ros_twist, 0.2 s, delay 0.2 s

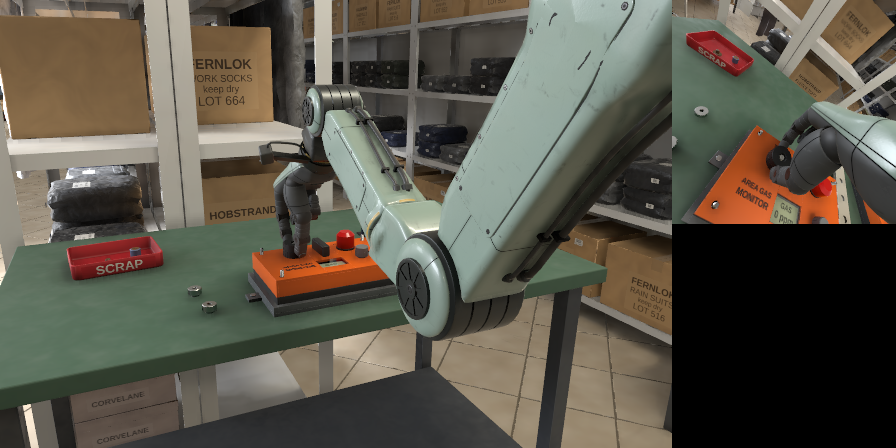R 733 48 79, 0 0 -100, 100 6 0, 17, tips 20 31 148, 24 80 150, 8 54 76, -13 52 67. Base. Camera -111 281 367, 90 -33 -28, -34 -94 0

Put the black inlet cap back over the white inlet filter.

twist: {linear: {x: 0.000, y: 0.000, z: 0.000}, angular: {x: 0.00, y: 0.00, z: 0.00}}
gripper: {position: 0.019}
thumb: {thumb_x: 0.001, thumb_y: -0.007, thumb_z: -0.004}
index: {index_x: 0.000, index_y: 0.005, index_z: 0.001}
middle: {middle_x: 0.000, middle_y: 0.000, middle_z: 0.000}
ring: {ring_x: 0.000, ring_y: 0.000, ring_z: 0.000}
cmd_vel: {linear: {x: 0.000, y: 0.000}, angular: {z: 0.00}}
